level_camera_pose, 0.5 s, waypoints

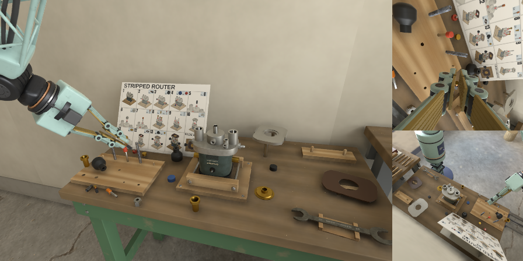R -274 351 650, 47 77 44, 62 -64 46, 7. Base. Camera 1276, -3 45 89, 100 6 0
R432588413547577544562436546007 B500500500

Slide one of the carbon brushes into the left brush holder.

R463597418566575504535465587000
